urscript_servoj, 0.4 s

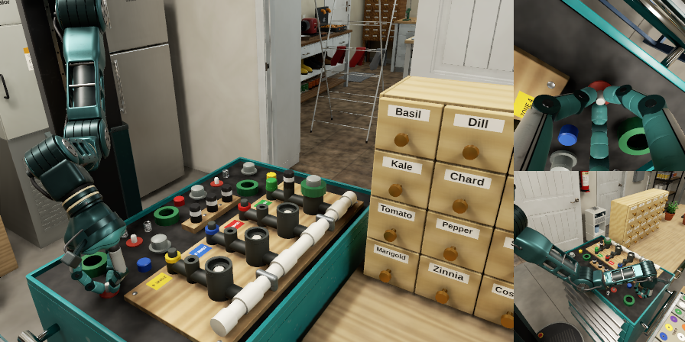R joints 27 36 75 29 -83 136, 578 -194 11, 0 0 -100, -94 -35 0, 9, tips 0 -12 153, 12 7 154, -11 6 154. Torso joints 774. Base. Camera 1226 -330 504, -73 54 -42, 61 79 -4
servoj([0.4696, 0.6253, 1.3127, 0.4992, -1.4429, 2.3776])
rq_move(239)
set_thumb([0.000, -0.012, 0.153])
set_index([0.012, 0.007, 0.154])
set_middle([-0.011, 0.006, 0.154])
set_torso([0.774])
set_base([0.000, 0.000, 0.0000])

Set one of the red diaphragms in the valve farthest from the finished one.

servoj([0.4449, 0.6549, 1.3409, 0.4843, -1.4836, 2.4256])
rq_move(255)
set_thumb([0.000, 0.001, 0.146])
set_index([-0.005, -0.003, 0.142])
set_middle([0.007, -0.004, 0.142])
set_base([0.000, 0.000, -0.0001])
